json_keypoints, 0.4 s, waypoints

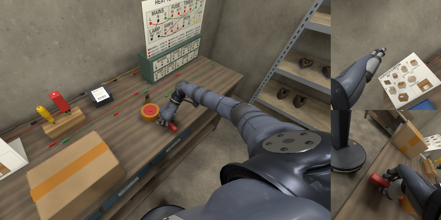R 498 -288 33, 0 0 -100, -23 97 0, 15, tips 20 31 125, 27 61 126, 5 61 125, -13 61 121, -27 59 110. L 458 552 424, 52 8 -85, -84 -12 -53, 29, tips 56 -104 74, 27 -143 97, 5 -153 103, -18 -144 97, -40 -123 85. Base. Head -31 50. Camera 116 -39 707, 55 -32 -77, -51 -86 0
{"right": {"points": [497.3, -287.8, 153.2, 501.7, -305.1, 33.2, 493.5, -270.6, 33.2], "thumb": [19.9, 30.6, 124.6], "index": [26.7, 61.1, 125.7], "middle": [4.6, 60.9, 124.8], "ring": [-12.7, 60.9, 120.6], "little": [-26.7, 59.4, 109.5]}, "left": {"points": [395.4, 542.4, 525.9, 437.4, 548.8, 411.0, 478.9, 554.6, 437.1], "thumb": [55.7, -103.9, 74.4], "index": [26.7, -143.4, 97.0], "middle": [4.7, -153.2, 102.6], "ring": [-17.8, -144.5, 97.4], "little": [-39.9, -123.2, 85.0]}, "base": [0.0, 0.0, 0.000], "head": [-0.534, 0.881]}

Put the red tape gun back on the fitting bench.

{"right": {"points": [509.2, -284.4, 154.0, 511.8, -294.4, 34.0, 507.1, -274.4, 34.0], "thumb": [18.9, 72.6, 102.6], "index": [19.4, 37.1, 114.8], "middle": [4.8, 49.3, 119.3], "ring": [-12.5, 58.0, 119.6], "little": [-27.4, 57.0, 109.1]}, "left": {"points": [395.5, 542.8, 525.6, 437.7, 549.1, 410.8, 478.9, 554.9, 436.8], "thumb": [56.4, -103.6, 74.1], "index": [26.7, -142.7, 96.9], "middle": [4.7, -153.3, 102.4], "ring": [-17.9, -143.9, 97.8], "little": [-39.9, -122.4, 84.9]}, "base": [-0.2, 0.0, 0.000], "head": [-0.532, 0.880]}
